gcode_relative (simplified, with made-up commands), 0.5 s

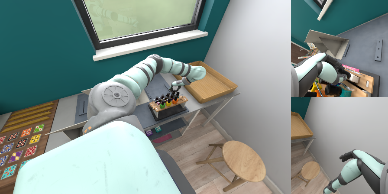R 494 -199 558, 0 0 -100, 100 0 0, 81, tips 13 -10 103, 18 89 104, 3 90 105. L 477 409 138, -2 1 -100, 75 -66 -3, 12, tips 13 -26 105, 19 -51 106, 3 -50 105. Base. Head 60 48. Camera 65 69 673, 29 58 -76, 86 -50 -6

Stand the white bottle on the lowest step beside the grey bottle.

T2 G91 G1 X0.8 Y0.1 Z-2.6 A0.0 B0.0 C0.5 S0.0
